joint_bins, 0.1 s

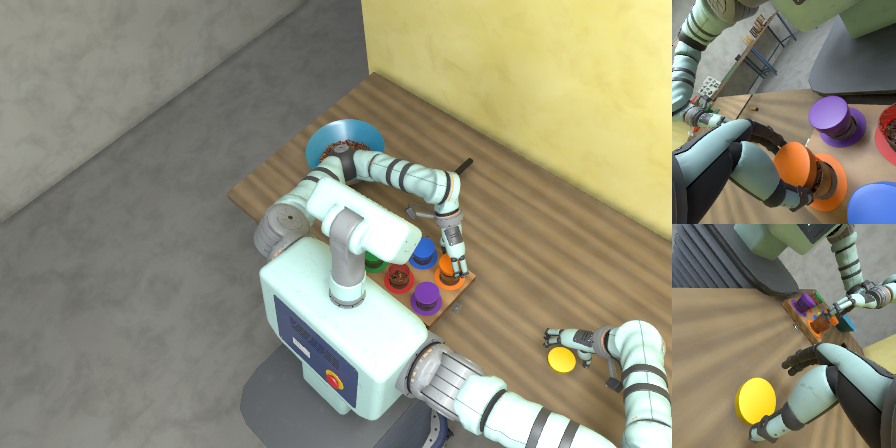R joints 29 102 -35 115 154 -73 -68, 356 -342 58, 0 0 -100, -14 99 0, 74, tips 13 -4 104, 18 83 105, 3 82 105. L joints 73 36 -52 115 120 -90 -2, 354 -27 99, 0 0 -100, 44 90 0, 54, tips 13 -6 105, 18 -72 105, 4 -73 105. Torso joints 193. Base. Camera -184 -394 1292, 31 46 -83, 70 -70 -13

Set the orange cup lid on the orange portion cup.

128 128 128 128 128 128 128 232 128 128 128 128 128 128 128 128 128 128 129 128 128 128 128 128 123 128 128 128 128 128 128 128 128 128 128 128 128 128
